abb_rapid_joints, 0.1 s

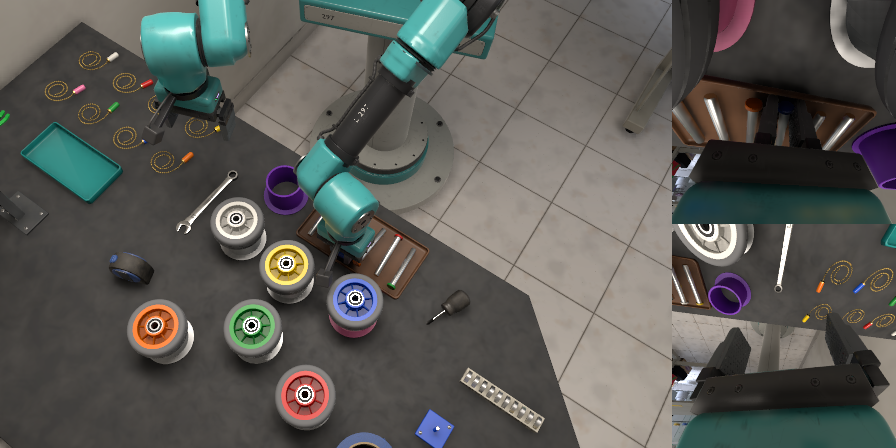R joints -8 36 90 -23 60 21, 671 -250 216, 0 0 -100, 0 -100 0, 94. L joints -17 66 70 -25 53 15, 758 38 16, 0 0 -100, -31 -95 0, 18. Camera 1170 122 1032, -41 -10 -91, -26 97 1
T_ROB_R: MoveAbsJ [-8.2,35.8,89.6,-23.1,59.8,20.9], vmax, fine, tool0;
T_ROB_R: g_MoveTo 94.0;
T_ROB_L: MoveAbsJ [-17.2,65.9,70.0,-24.5,52.7,15.3], vmax, fine, tool0;
T_ROB_L: g_MoveTo 17.5;

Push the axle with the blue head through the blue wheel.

T_ROB_L: MoveAbsJ [-17.4,65.2,70.0,-24.3,53.4,15.2], vmax, fine, tool0;
T_ROB_L: g_MoveTo 16.4;
